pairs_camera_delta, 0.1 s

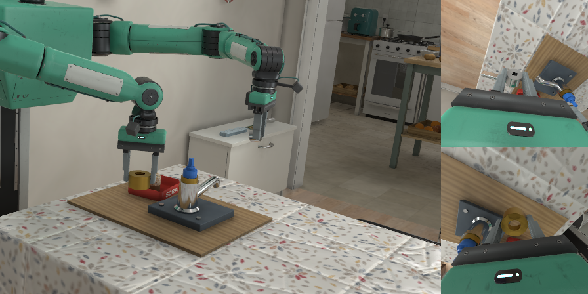R -198 74 1483, -10 96 26, -99 -9 -5, 54. L 107 -37 1688, -10 96 27, -35 22 -91, 33. Base. Camera 595, 10 -96 -26

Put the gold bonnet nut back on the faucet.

R: position x=+29 y=-41 z=-2 rotation rx=+0.7 ry=-6.9 rz=-1.8 grip=-10 | L: position x=+0 y=+0 z=+0 rotation rx=+0.0 ry=+0.0 rz=+0.0 grip=-33 | base forward=+0 left=+0 turn_left=+0.0
